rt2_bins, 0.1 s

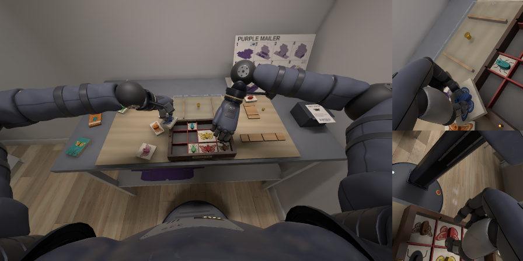R 385 -121 111, 5 14 -99, -94 33 0, 14, tips 15 26 124, 15 68 125, 7 43 74, -10 40 66, -21 39 60. L 499 90 100, 0 1 -100, -89 46 0, 1, tips 15 -36 124, 16 -58 125, 7 -45 62, -10 -43 56, -22 -42 51. Base. Camera 123 -5 524, 58 -4 -81, -6 -100 0

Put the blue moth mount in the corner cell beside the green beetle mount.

0 128 128 128 128 128 128 218 128 128 128 128 128 128 128 128 128 128 128 128 128 128 128 115 123 128 127 129 97 255 128 128 128 128 128 128 128 128 128 128 128 128 128 128 128 128 128 128
